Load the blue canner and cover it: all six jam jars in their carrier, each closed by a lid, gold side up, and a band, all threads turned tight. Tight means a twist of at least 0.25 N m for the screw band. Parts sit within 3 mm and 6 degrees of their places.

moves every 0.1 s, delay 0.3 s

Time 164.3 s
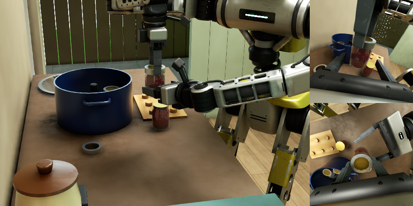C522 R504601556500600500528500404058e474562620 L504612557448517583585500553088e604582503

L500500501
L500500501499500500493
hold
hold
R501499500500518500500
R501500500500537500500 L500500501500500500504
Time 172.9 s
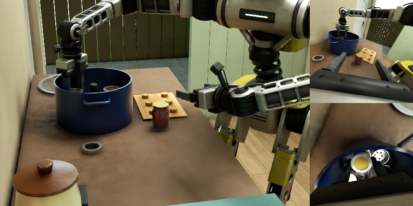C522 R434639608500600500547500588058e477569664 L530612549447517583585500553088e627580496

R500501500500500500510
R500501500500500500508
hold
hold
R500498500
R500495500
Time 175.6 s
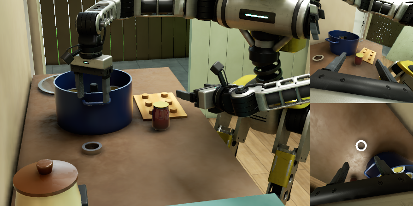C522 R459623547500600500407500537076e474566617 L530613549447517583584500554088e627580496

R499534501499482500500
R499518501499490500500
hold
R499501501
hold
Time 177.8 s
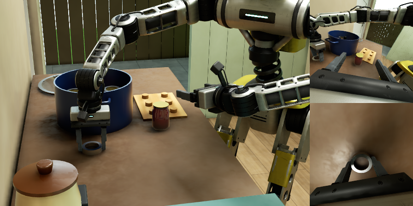C522 R457658544499600500401499484058e478582611 L531612549447517583585500553088e628580496

R545471482500453500500 L537500509
R552477481500450500500 L528500507
R555481485500450500500 L517500504
R557484492500451499500 L508500502
R557486501500451499500
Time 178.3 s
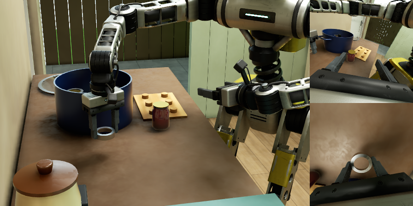C522 R470643539500600500426500433058e477574609 L547612553447517583584500554088e643578496

R553489516500451500500
R546491531501451500500
R533493544501451499500e490492526 Le500501500
R521496553501450499500 Le498496499
R510498559501450499500
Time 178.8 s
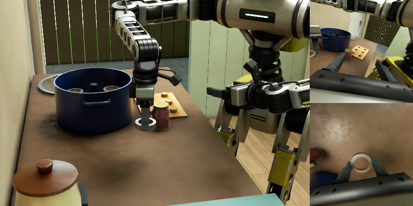C522 R500634538499600499509499400058e478571606 L552612554447517583584500554088e648578497

R503499561501451499500
R498500558501454499500
R495500553500458500500
R494500539500468500500
R495500525501480500500
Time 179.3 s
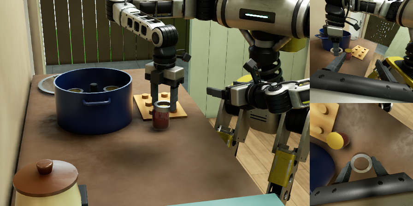C522 R510632565500600500585500447058e472568626 L552612554447517583585500553088e647577497

R497500511501490500500
hold
R500500500
hold
hold
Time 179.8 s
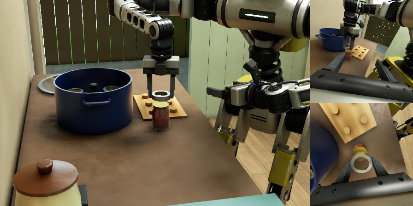C522 R508632583500600500600500495058e472568645 L552612554447517583584500554088e647577497

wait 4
R500509506
R500517510
R500519509
R500515504
R500509501
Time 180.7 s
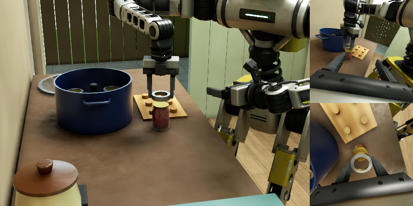C522 R508633584500600500600500495058e472569646 L552612554447517583584500553088e647577497

R500504499
hold
R500500500
hold
hold
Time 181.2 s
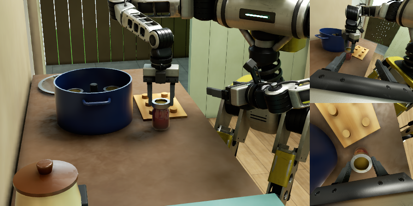C522 R508640586500600500600500495058e472571647 L552612554447517583584500553088e647577497

R500502500500512500500e500498498
R500504500500525500500
R500503499500539500500
R500503500500550500500
R500503500500556500500
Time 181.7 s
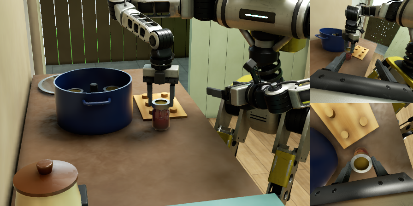C522 R508640586500600500599500483058e472571647 L552612554447517583585500553088e647577497

R500503500500557500500
R500503500500557500500e500502500
R500503500500557500500
R500503500500557500500
R500503500500557500500
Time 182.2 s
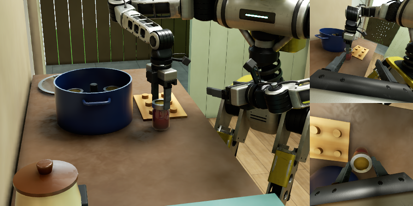C522 R508640586500600500546500411058e472573647 L552612554447517583584500553088e647577497

R499503500500557500500e500501501
R499503500500558500500
R499503500500558500500
R499503500500557500500
R499503500500557500500
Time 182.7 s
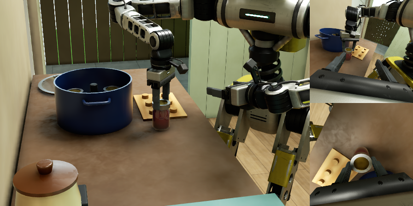C522 R508641586500600500447500415058e473574648 L552612554447517583584500553088e647577497

R499503500500557500500
R499503501500557500500e501502500
R500503501501557500500
R500503501501558500500
R500503501501558500500
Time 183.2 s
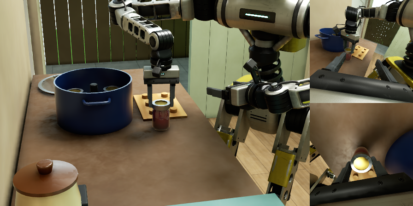C522 R508641586500600499400500503058e473576648 L552612554447517583584500553088e647577497

R500503501501557500500
R500503501501557500500e500502500
R500503501501557500500
R500503501501555500500
R500503502500546500500
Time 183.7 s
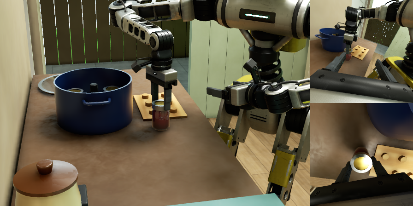C522 R508641586500600500452500588058e473577648 L552612554447517583585500553088e647577497

R500503502501533500500
R500503501501518500500
hold
hold
hold
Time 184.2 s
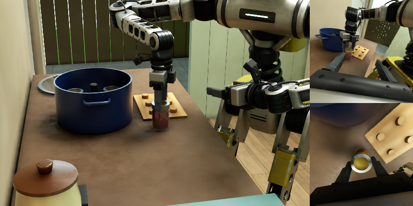C522 R508641586500600500529500596058e473579649 L552612554447517583584500554088e647577497

R500498501
R500491501500499499500
R500477500500489500500
R500465500500477500500e498484500
R500457499500462500500e497480500
R500454499500451500500e498482498
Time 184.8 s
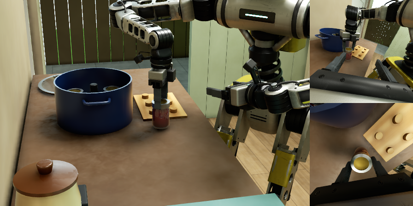C522 R508639586500600500529500596058e473578649 L552612554447517583584500553088e647577497

R500453500500446500500e498482498
R500455500500445500500
R499458500500445500500
R499462500500445500500
R499472501500445500500
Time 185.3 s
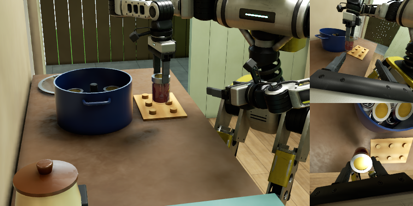C522 R508616586500600500452500588058e472569648 L552612554447517583584500553088e647577497

R499483500500445500500 L499500501
R500492500500445499500 L493501503
R500497500500445499500e500500500 L483501507
R500500500499446500500 L468500514
R500500500499446500500 L456500522
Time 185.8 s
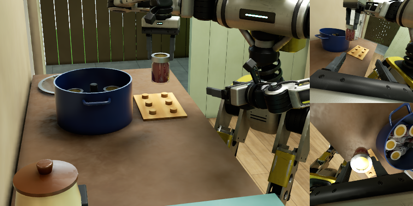C522 R508601586500600500400500506058e472565646 L551612554447517583584500553088e647577497

R500500500500445500500 L450500529
R500499500500445500500 L449500533e445507507
R500499500500445500500 L450500537e444506512
R500499500500445500500 L453500540e445506517
R500499500500445500500 L458500542e450505520
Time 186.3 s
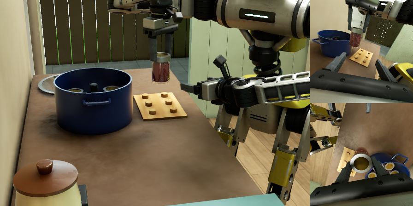C522 R508601586500600500442500419058e472566646 L531612565448517584585500553088e628581496

R500499500500447500500 L464500540
R500500500500456500500 L474500532
R500500500500468500500e500499500 L484500521500499500465
R500499500500483500500 L494500509
L499500503
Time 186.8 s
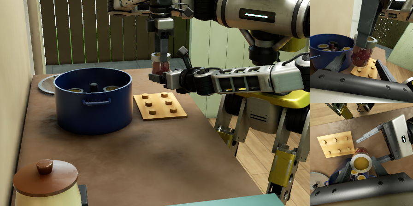C522 R508601586500600500535500406058e472568645 L508612586448517584585500553088e600584505

L500501500500500500493
R501499500500500500500
hold
L500500500500500500504
hold
hold
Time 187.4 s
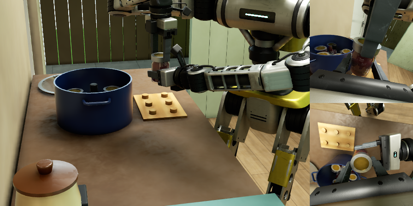C522 R508601586500600500554500416058e472568645 L506612590447517583585500553057e595585509

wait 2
R500499500500518499500
R500499500500537499500
R500499500500549500500
R501499500500553500500
R501499500500556500500
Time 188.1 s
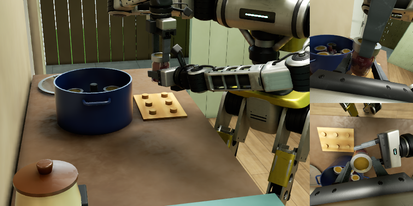C522 R508601586500600500539500408058e472568645 L506612590448517583585500553057e595585509

R500499500500557500500e501494502
R500499500500557500500
R500499500500557500500
R500499500500556500500
R500499500500556500500
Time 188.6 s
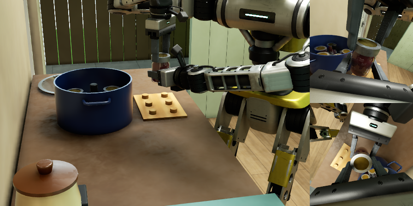C522 R508601586500600500444500417058e472566646 L506612590447517583585500553057e595585509

R500499500500557500500
R501499500500557500500e500495502
R500499500501557500500
R500499500501557500500
R500499500500557500500
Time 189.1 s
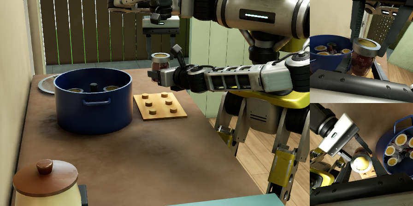C522 R508601586500600500400500506058e472565646 L506612590447517583585499553057e595585509

R500499500500557500500
R500499500500556500500e501494501
R500499500500556500500
R500498500500557500500
R500499500500557500500
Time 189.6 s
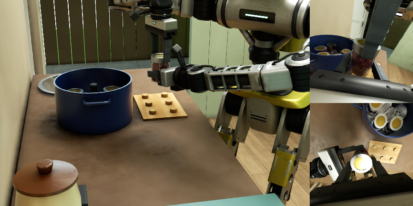C522 R508601587500600500455500589058e472564647 L506612590447517583585500553057e595585509

R500499500500541500500
R500500500500523500500
R500500500500511500500
L500499499500498500500
hold
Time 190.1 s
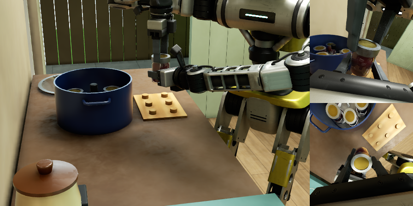C522 R508601586500600500537500593059e472562648 L506613590449517584585500552057e595585509

hold
L500500500500499500525
hold
hold
L500500500
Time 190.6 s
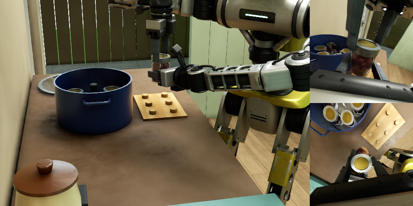C522 R508601586500600500542500591058e472562648 L506613590448518584585500553057e595585509

L501500499500500500506
L504500494
L510500486
L521500474
R500498500 L531500465
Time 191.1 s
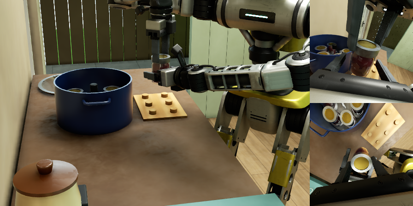C522 R508601587500600500543500590058e472562648 L506612589447518583584500554088e595585508

R497495501500502500500 L539500465
R492491505500505500500 L542500472e545493483
R479489513500510500500 L534500483e535494489
R466490520500515500500 L523500493e523497494
R458493524500518500500 L511500499e509499498
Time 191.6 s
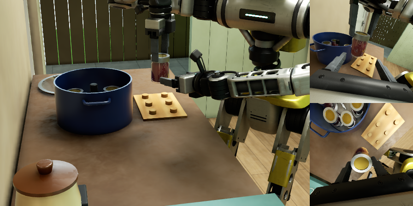C522 R507600587500600500545500590058e473562648 L521613574447518583584500554088e611583501

R455495526501519500500 Le503499499
R454496526500520500500 L500500500
R454498526500520500500
R454499526500520501500
R454500527501520501500 L500500500
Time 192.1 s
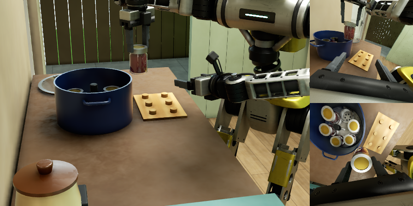C522 R487596598501600500569500573058e477563664 L529612571447518583584500554088e622582497

R454501527501520500500
R454503526500519500500
R456506524500519501500
R461508521500517501500
R474509514500512501500
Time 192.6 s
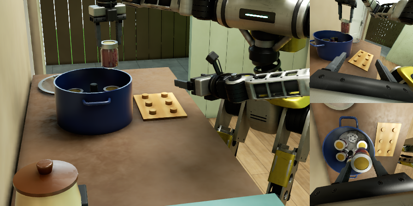C522 R462597612501600500590499543058e483565676 L529613571447518583584500554088e621582497

R487508507500507501500
R496504501500503500500
hold
hold
hold
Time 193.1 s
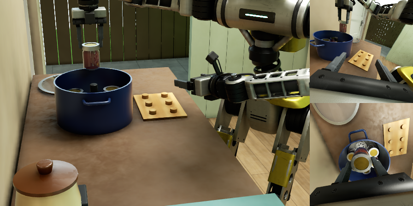C522 R448601620500600500598500521058e485566679 L529613571447518583584500554088e621582497

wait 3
R500507500
R500516501
R500526501
R500532501
R500537500
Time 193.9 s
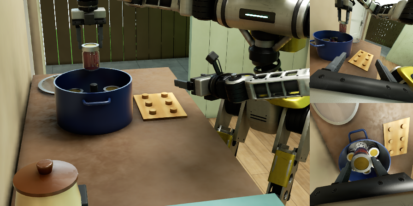C522 R448602620500600500598500521058e485566679 L529612571447518583584500554088e621582497

R500539500
R500539500
R500538501
R501533500
R501526500
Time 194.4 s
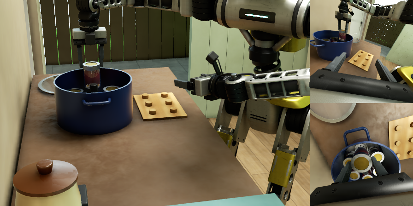C522 R448620620500600500598500521058e486567681 L529613571447518583584500554088e621582497

R500518500
R500513500
R500507500
hold
R500500500
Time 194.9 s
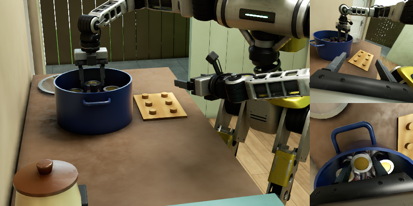C522 R448637620500600500598500521058e485568681 L529613571447518583584500554088e621582497

hold
hold
R500501500500500500510
R500501500500500500507
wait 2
R500498500
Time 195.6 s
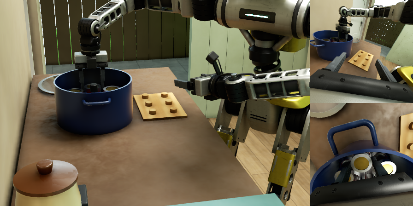C522 R448639620500600500598500521064e485568680 L529612571447518583584500554088e621582497

R500495500
R500486500
R500474500
R499463503500504500500
R496455508500510500500
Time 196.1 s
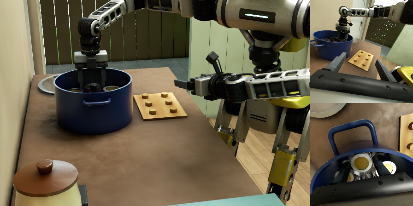C522 R448638620500600500598500521065e485568680 L529613571447518583584500554088e621582497

R490461521500516500492
R482477536500521500500
R476491548500524500500
R473499554500525500500
R472502556501525500500
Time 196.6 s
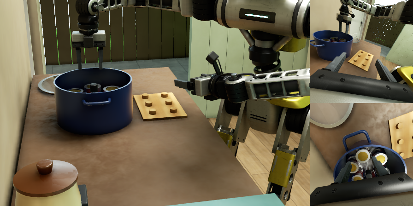C522 R446620624500600500600500508057e488566683 L529612571447518583584500553088e621582497

R472505556501525500500e506501507
R472508556500526500500e503503503
R472512555500526500500
R473519553501525500500
R475526550501525501500
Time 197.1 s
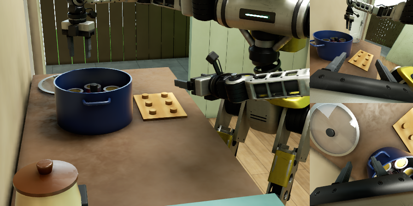C522 R432618652500600500593500463057e493565690 L529613571447518583584500554088e621582497

R478535543501525501500
R483543532500524500500
R489542520501520500500
R494531510501514501500
R498518503501507501500
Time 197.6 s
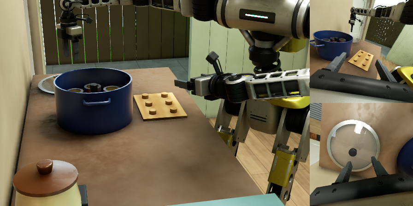C522 R418630679500600500565499424057e489567685 L529612571447518583584500554088e621582497

R499507501500503501500
hold
R500500500500500500500
hold
R500500499
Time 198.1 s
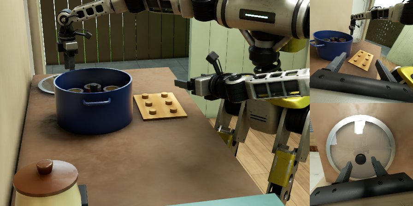C522 R415644685500600500547500412057e484570679 L529612571447518583584500554088e621582497

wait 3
R499509500
R499517501
R499519501
R500515501
R500509501
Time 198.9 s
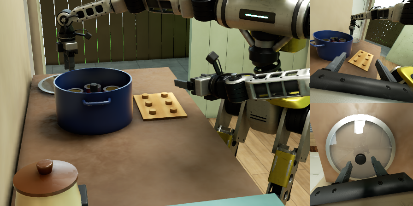C522 R415645685500600500547500412057e484571678 L530612571447518583584500553088e621582497

R500504500500500500470
hold
R500500500
hold
R500499500
